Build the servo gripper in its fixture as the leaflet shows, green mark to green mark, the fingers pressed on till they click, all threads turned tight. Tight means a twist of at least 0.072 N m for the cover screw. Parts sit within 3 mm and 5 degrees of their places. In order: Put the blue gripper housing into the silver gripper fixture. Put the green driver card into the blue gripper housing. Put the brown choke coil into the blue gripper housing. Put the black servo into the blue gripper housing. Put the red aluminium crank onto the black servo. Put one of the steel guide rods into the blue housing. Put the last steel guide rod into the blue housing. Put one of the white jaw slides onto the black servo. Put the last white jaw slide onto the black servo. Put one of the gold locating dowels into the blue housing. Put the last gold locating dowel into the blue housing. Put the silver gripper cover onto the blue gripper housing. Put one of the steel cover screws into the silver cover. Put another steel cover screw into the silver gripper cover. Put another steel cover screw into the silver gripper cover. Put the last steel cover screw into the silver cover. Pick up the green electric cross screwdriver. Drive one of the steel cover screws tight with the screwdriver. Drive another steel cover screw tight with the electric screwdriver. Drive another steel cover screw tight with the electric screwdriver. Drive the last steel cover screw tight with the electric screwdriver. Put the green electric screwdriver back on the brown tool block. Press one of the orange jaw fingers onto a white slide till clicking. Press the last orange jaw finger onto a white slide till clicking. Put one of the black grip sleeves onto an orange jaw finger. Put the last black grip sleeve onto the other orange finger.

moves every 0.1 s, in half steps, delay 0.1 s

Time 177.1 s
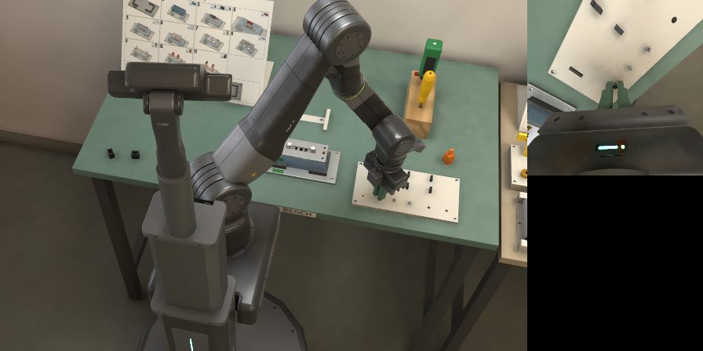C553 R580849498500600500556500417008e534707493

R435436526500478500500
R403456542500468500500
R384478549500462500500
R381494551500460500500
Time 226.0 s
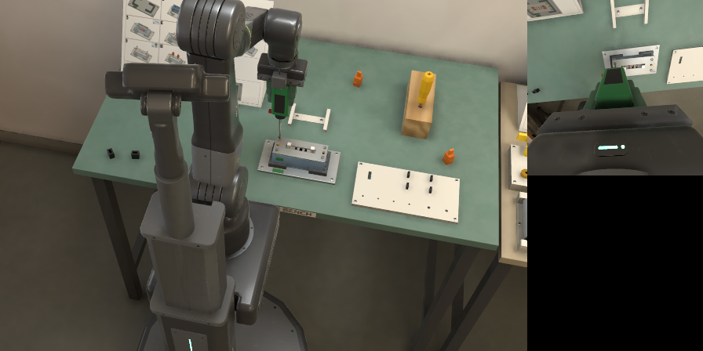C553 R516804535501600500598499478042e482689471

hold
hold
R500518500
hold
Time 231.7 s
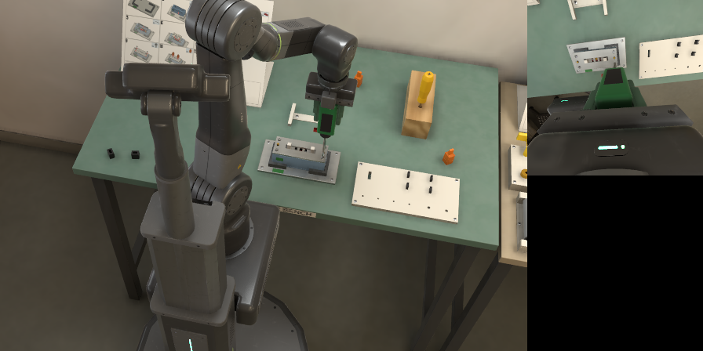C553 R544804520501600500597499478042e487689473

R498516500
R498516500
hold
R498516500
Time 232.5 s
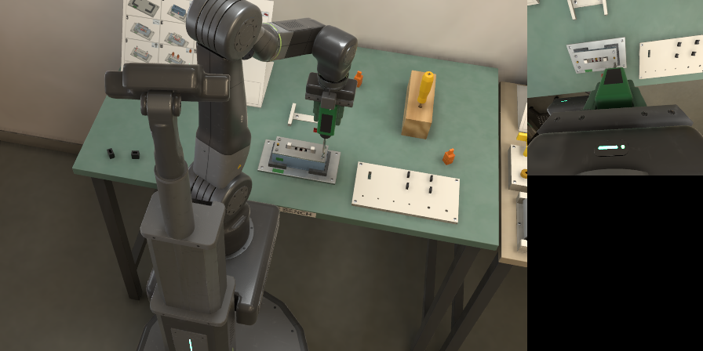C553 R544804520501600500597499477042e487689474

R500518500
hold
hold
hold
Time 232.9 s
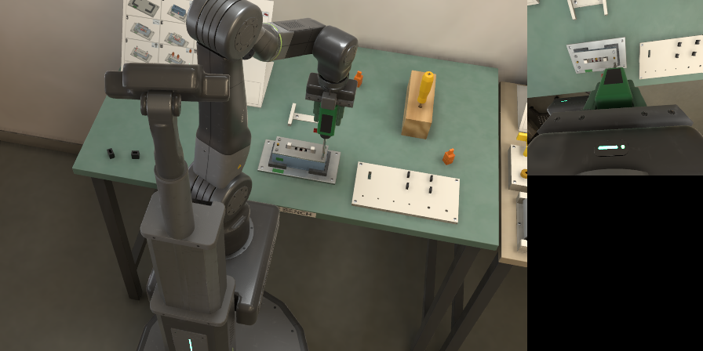C553 R544804520501600500597499478042e487689474

R498516500
hold
hold
hold
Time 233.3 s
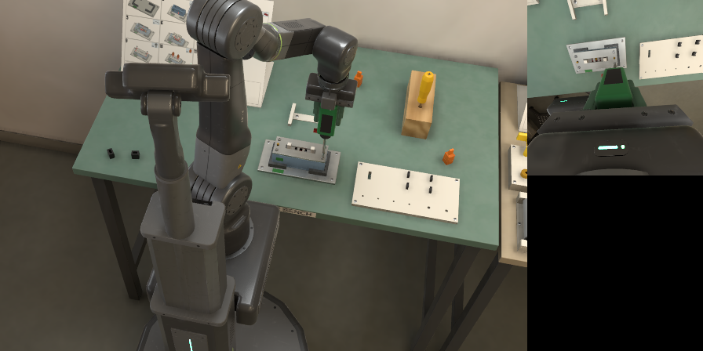C553 R544805520501600500597499478042e487689474

hold
hold
hold
hold
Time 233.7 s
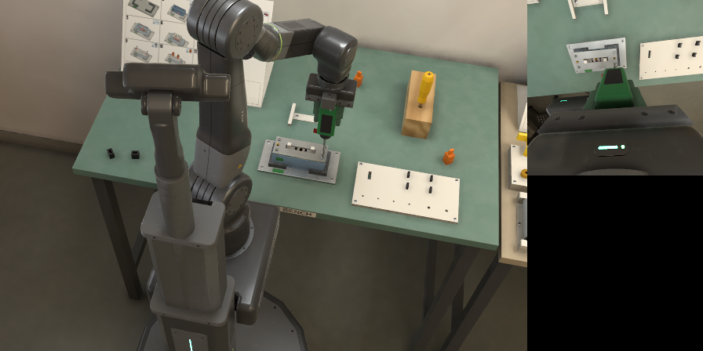C553 R544805520501600500598499479042e488689474

hold
hold
hold
hold
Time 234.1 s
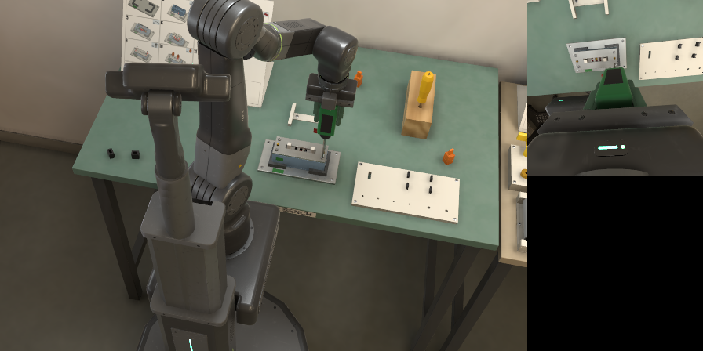C553 R544805520501600500598499479042e488689474

R498506500
R498500500500504500500
R498500500500498500500
R500498498500492500500
R500496498500492500500
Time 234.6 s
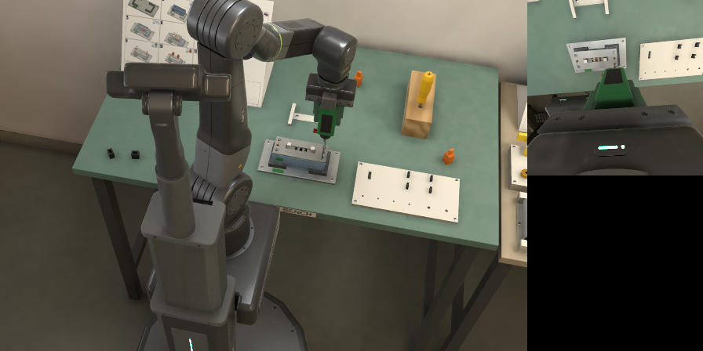C553 R544805520501600500598499482042e487689474

R498492500
R498484500
R500478502
R510474511
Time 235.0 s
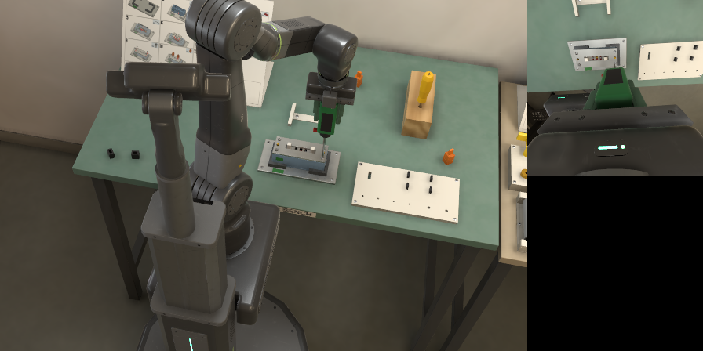C553 R544802520501600500599499484042e486689472

R520472525
R543478554500502500500
R563484581
R576494597500502500500
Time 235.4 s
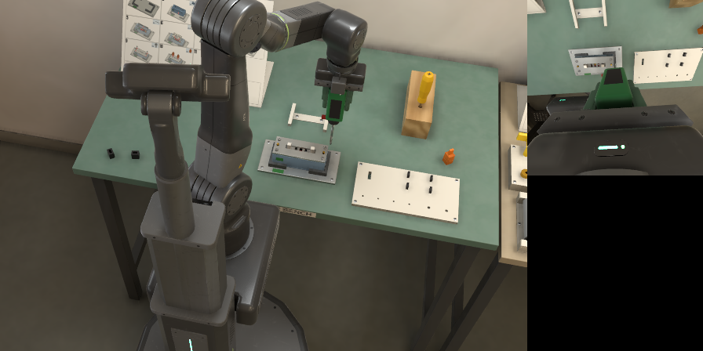C553 R553798531501600500598499483042e493691480

R581498601502502500500
R580498599502502500500
R580496599502502500500
R582498598502502498500
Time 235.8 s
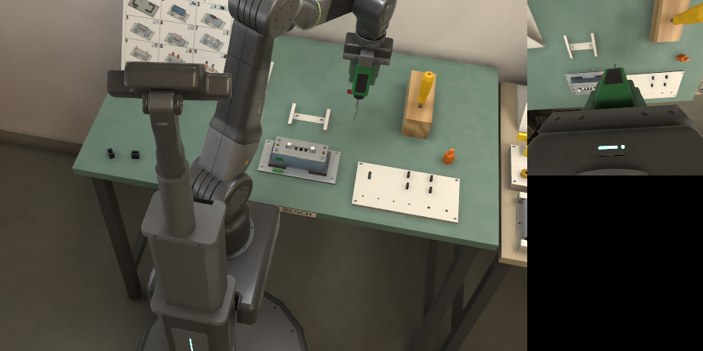C553 R571797553500600500598500481042e507698499

R586498596502504498500
R591498589
R596496582
R603496573500502500500
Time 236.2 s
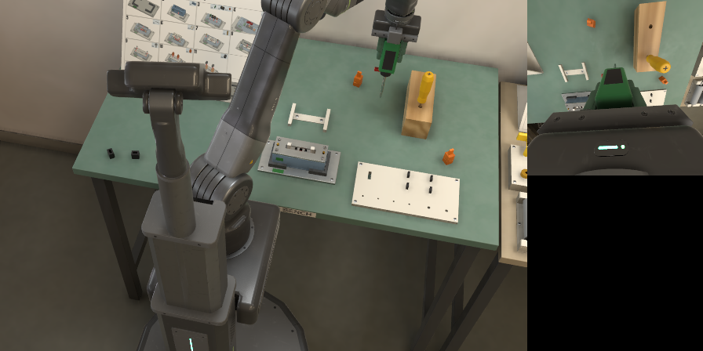C553 R591798572500600500598500480042e522711516

R605496562
R599498547502502498500
R584496533
R562494519502502498500
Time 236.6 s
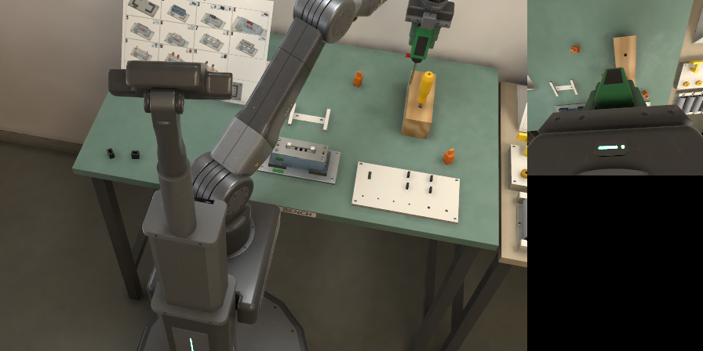C553 R612798583500600500598500478042e538730527

R540494510
R519496503
hold
hold
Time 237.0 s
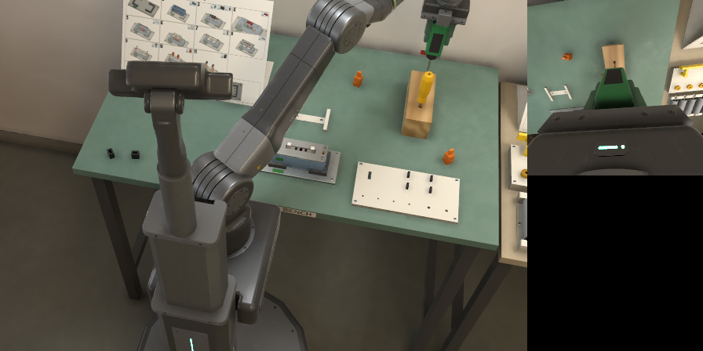C553 R618798585501600500597499477042e543737530

hold
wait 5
R495494497
hold
hold
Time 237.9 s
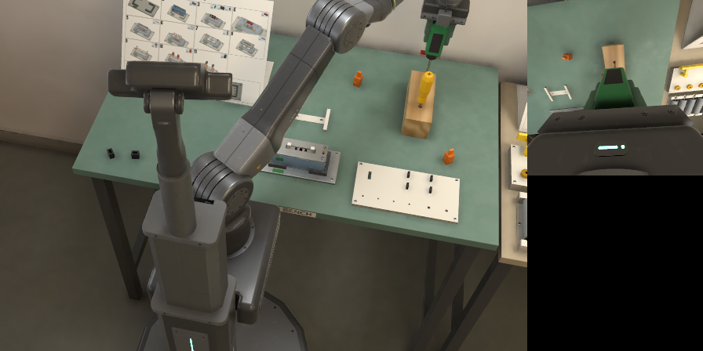C553 R618798585501600500597499477042e542737530

hold
R498508500
R496520503502500500500
R496526503
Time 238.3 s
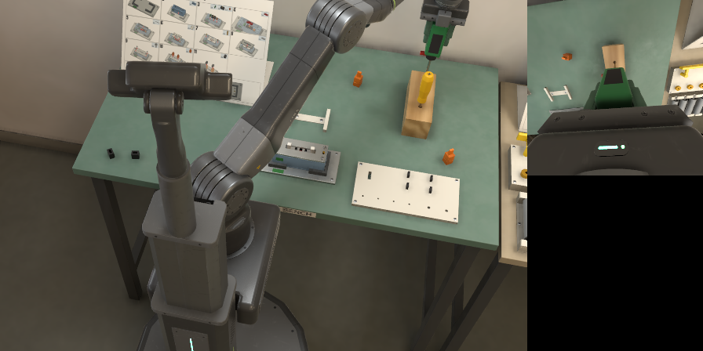C553 R618800585501600500597499477042e542737530

R498524498
R497534496
R498544498
R498552498
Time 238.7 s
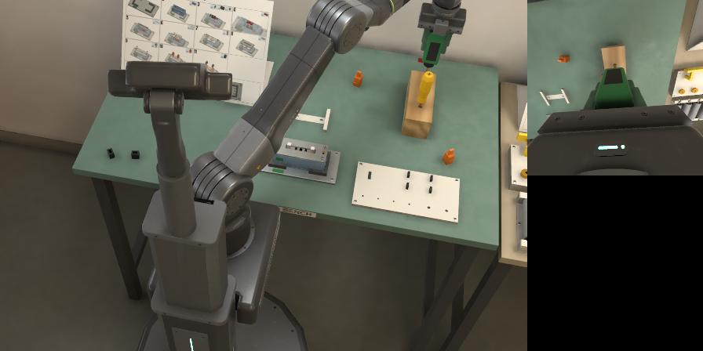C553 R618808585501600501597499477042e543738530

R498550498
R498538498
R498522498
R498508498
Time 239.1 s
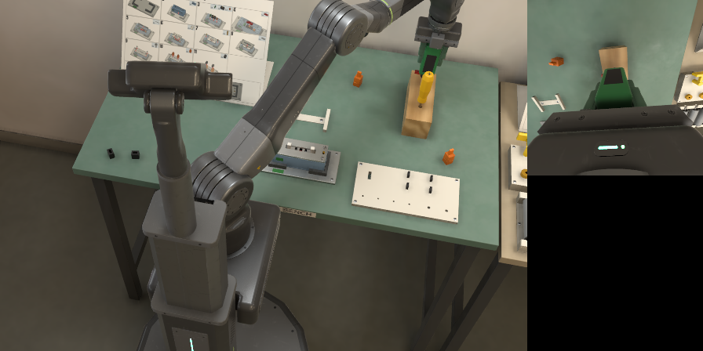C553 R618818585501600501597499477042e544740531

hold
hold
R498498498500500500516
hold
hold
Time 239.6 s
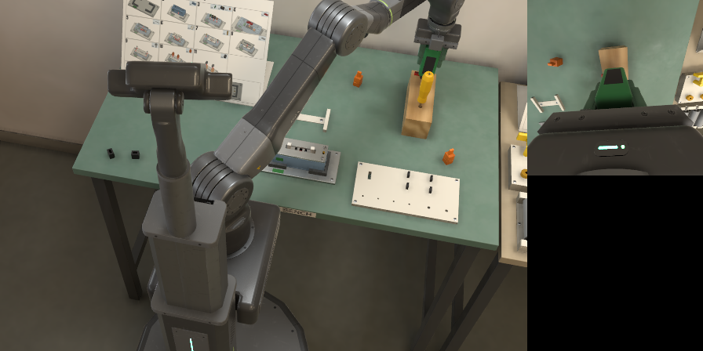C553 R618818585501600501597499477042e544740531

hold
R496496499
R496484499
R498466498
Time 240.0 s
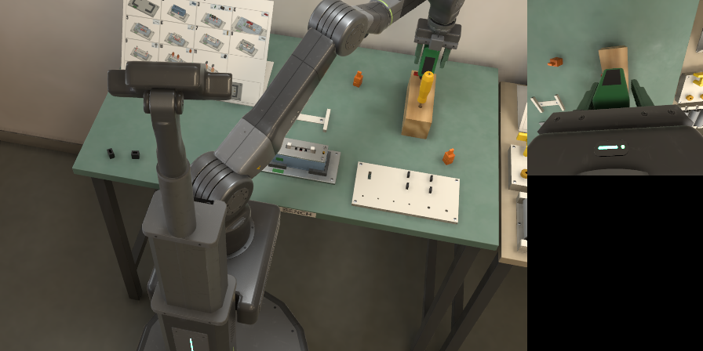C553 R618818585501600501597499477058e544740531

R498446498
R498432498
R496430499
R498440498
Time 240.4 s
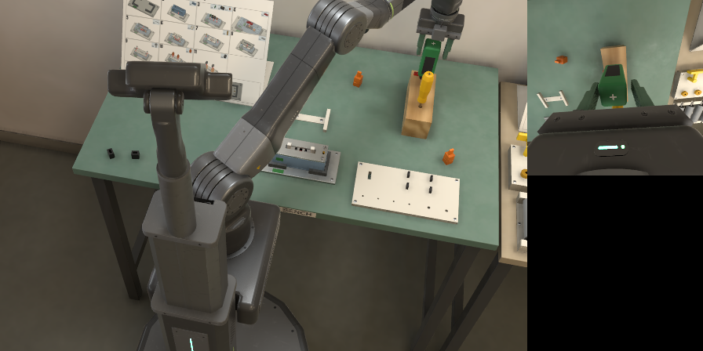C553 R618806585501600501597499477058e543738530

R498456498
R498470498
R498484498
R498494498
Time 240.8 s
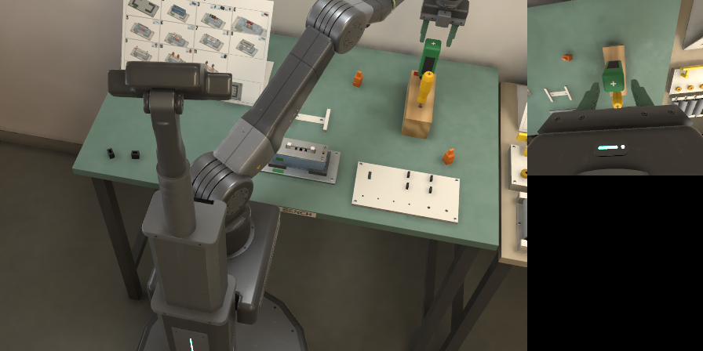C553 R618798585501600501597499477058e543737530

hold
hold
R500484486500506500476
R503472467500514500500
R512470433500530500500
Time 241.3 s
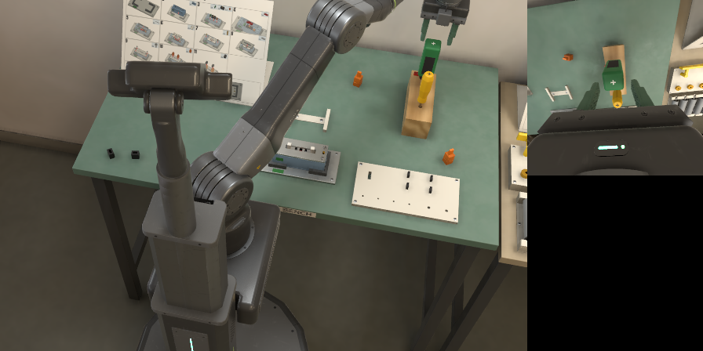C553 R618796584501600500597499475058e542735528

R521480404500546500500
R528488384500556500500
R527496376500560500500
R527500376500560500500
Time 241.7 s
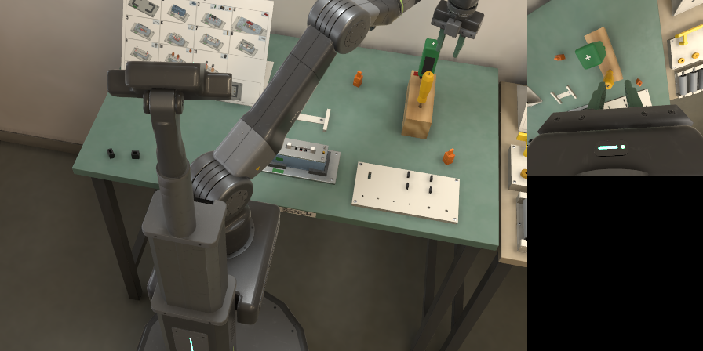C553 R624792563501600500582500443034e543724515

R527504378500560500500
R527528386500556500500
R521556402498548500500
R514590435498532500500
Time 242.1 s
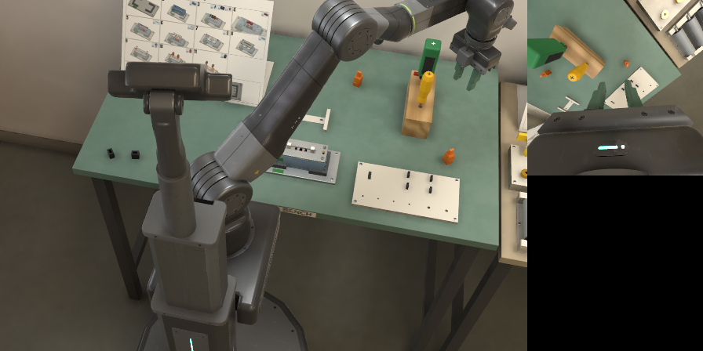C553 R630797538501600501551500414034e545719503

R505612467500516500500
R500622488
R499618496
R498606498
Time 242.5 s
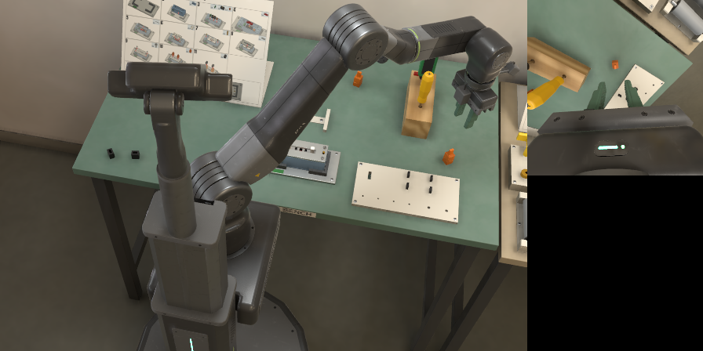C553 R631821531500600500541500409034e551726505

R498588498
R496562499
R498538500
R498518500
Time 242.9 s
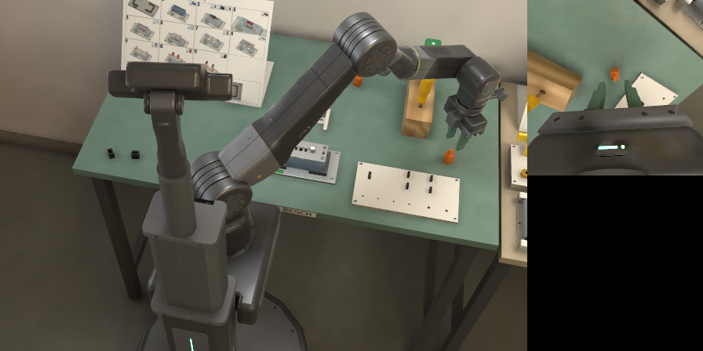C553 R631839531500600500541500409034e556732507

R498504498
hold
hold
hold
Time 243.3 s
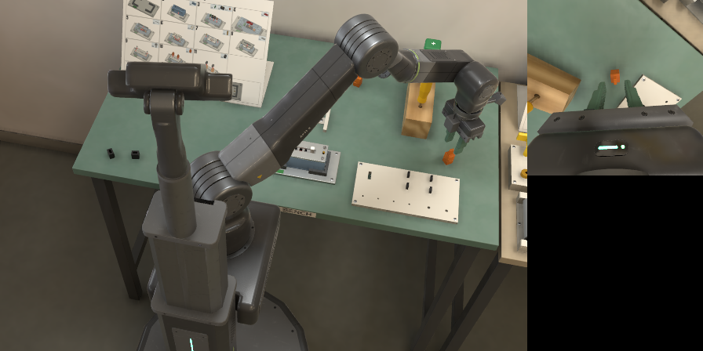C553 R631840531500600500541500409034e556732507

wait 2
R498514500500504500500
R498530500500506500500
R496540501
R498538498
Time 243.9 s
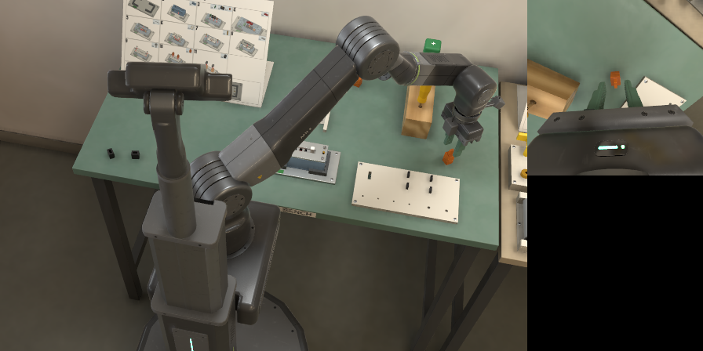C553 R631846531500600500538500408034e557735508

R498534498
R498528498
R498514498
R498504498
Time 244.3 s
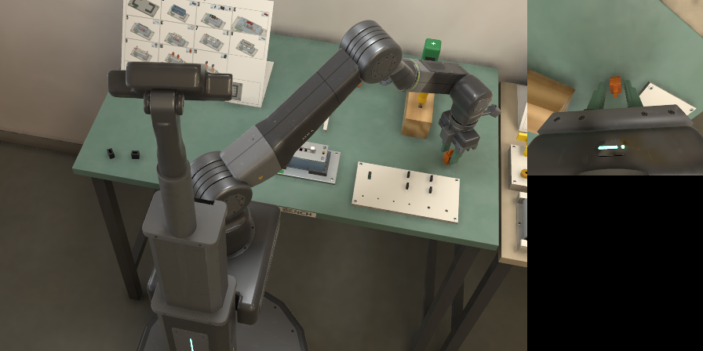C553 R631852531500600500538500408034e559738509

hold
hold
R498498498500500500466
hold
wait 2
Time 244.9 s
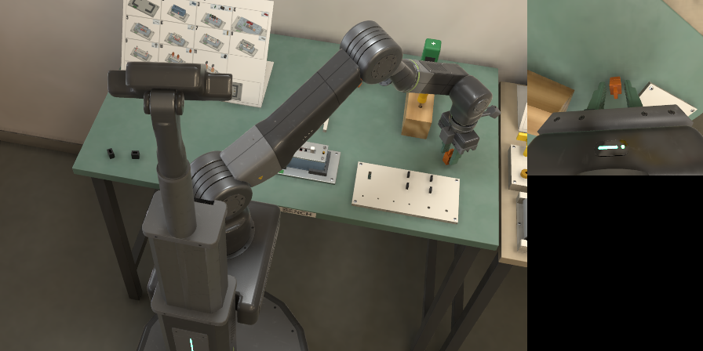C553 R631852531500600500538500408020e559738509

hold
hold
R496494499
R488482500500498500500
R472468504500494500500
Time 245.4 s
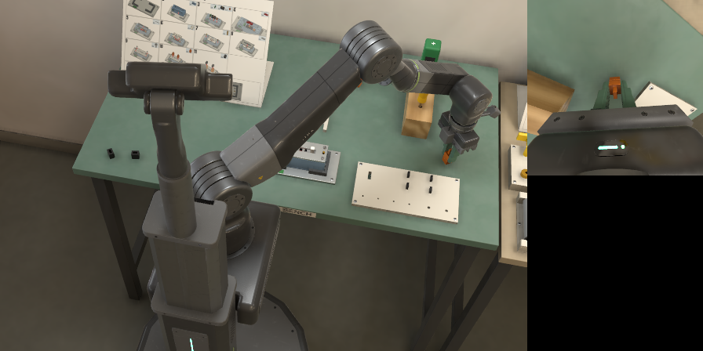C553 R630851531500600500539500408019e559737509

R437464510500484500500
R403468515500476500500
R383474518500470500500
R376478520500468500500
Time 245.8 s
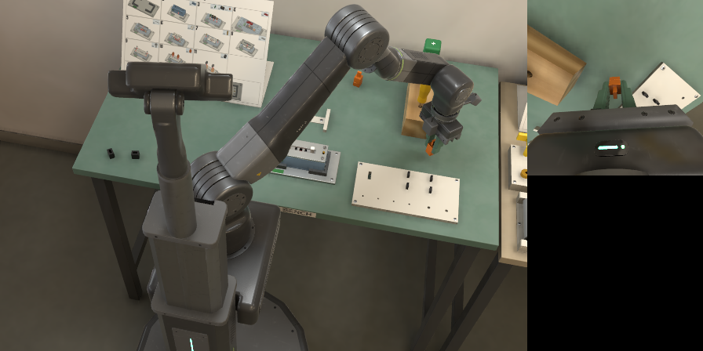C553 R612845535500600500553500415019e547725510

R373480518500468500500
R373482518500468502500
R374482520500468502500
R374482520500468500500
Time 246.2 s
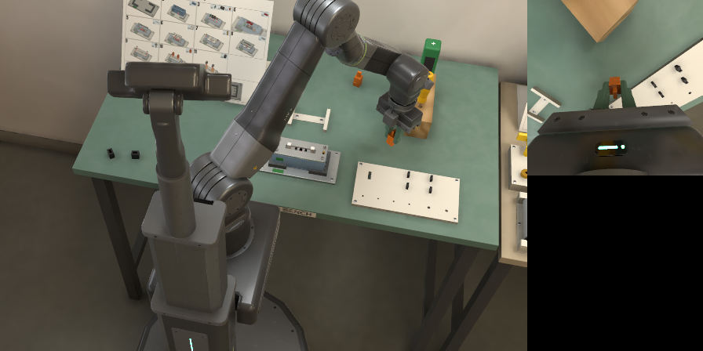C553 R585841539500600500572500431019e530713511

R373482514500466500500
R372482508500466502500
R372482500500468502500
R373482492500468500500
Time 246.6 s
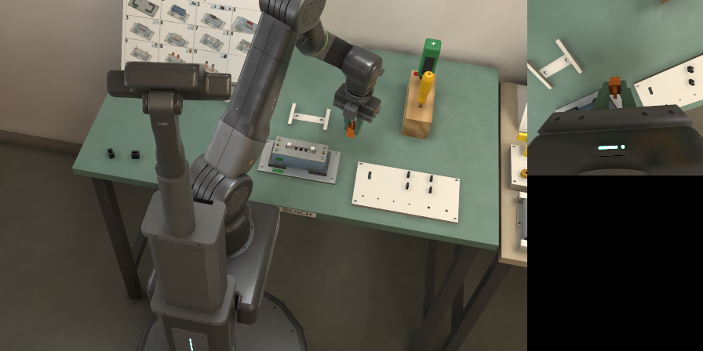C553 R558837542501600500587499450019e513704509

R374482481500468500500
R379482475500470502500
R394484470500474502500
R414488471498478502500
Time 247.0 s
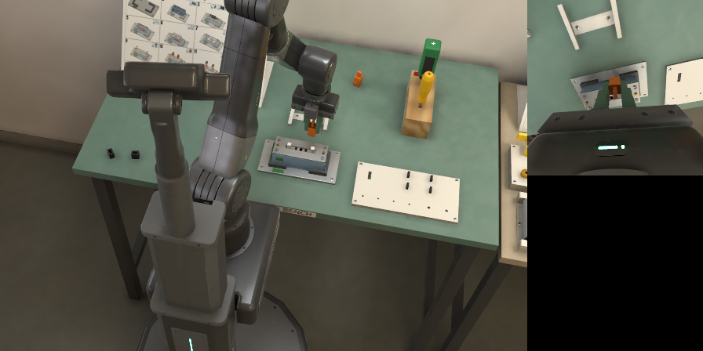C553 R533834537501600500596499471019e498697502

R439492475498484502500
R461494484500490502500
R480496491
R493498497500498500500
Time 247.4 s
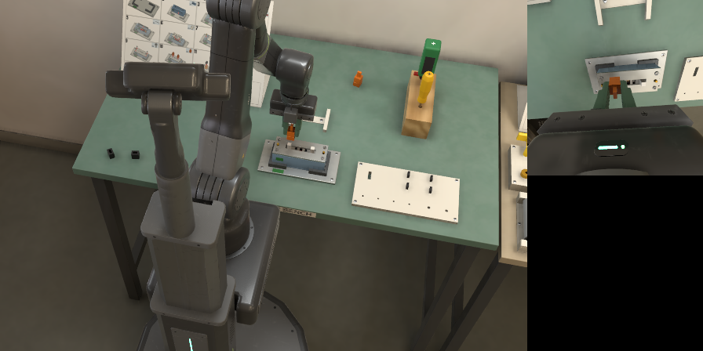C553 R523833534500600500598500479019e492695497

hold
hold
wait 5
R502500500
hold
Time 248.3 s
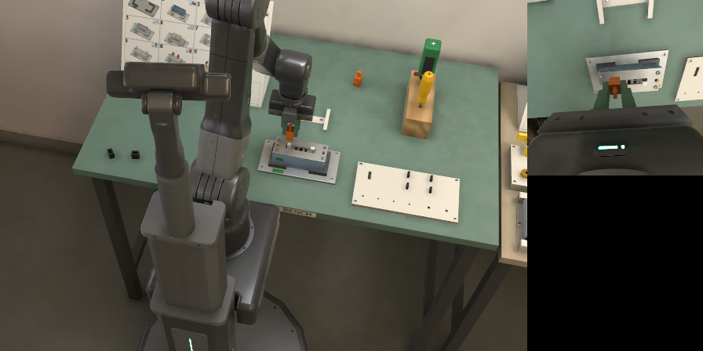C553 R524833534500600500598500480019e493695498

R500500500
hold
hold
R498500488
R497502480
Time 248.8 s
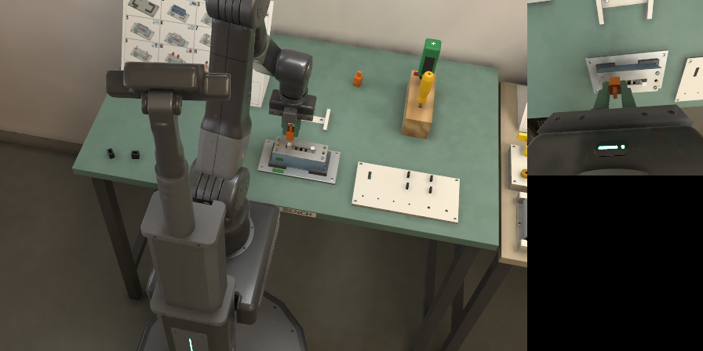C553 R524833533500600500598500480019e493695497

R497504478
R498504484
R499504492
R500504498
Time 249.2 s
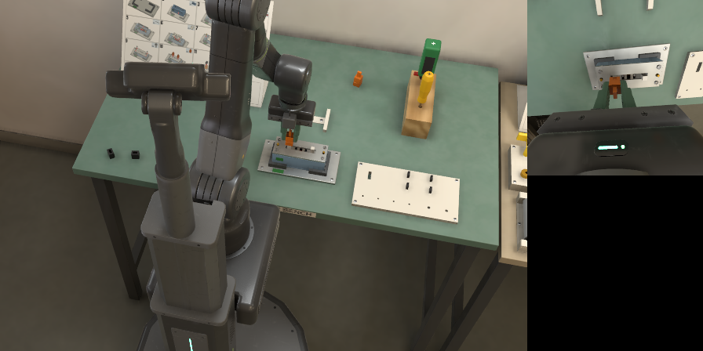C553 R523834530500600500598500480019e493694497

R498504500
hold
R498500498
hold
R500502498
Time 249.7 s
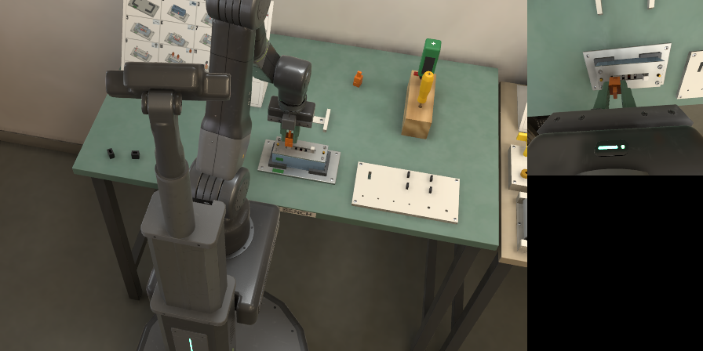C553 R523834530500600500598500480019e493695497

R502502498
hold
R500502500
R498506500
